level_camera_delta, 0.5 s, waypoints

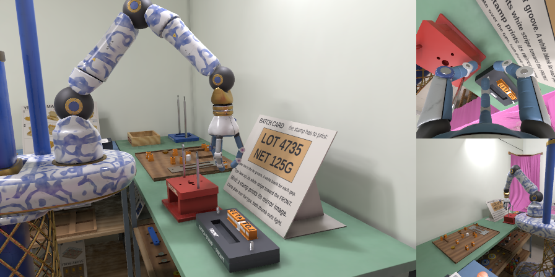R 41 273 1029, 1 100 0, 63 -1 -78, 34, tips 0 -25 147, 22 13 146, -22 12 146. Base. Camera 422, -1 18 98, 100 3 0

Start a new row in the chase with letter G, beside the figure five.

R480509601500439501500t500500499i500499500m501501500 B500500500
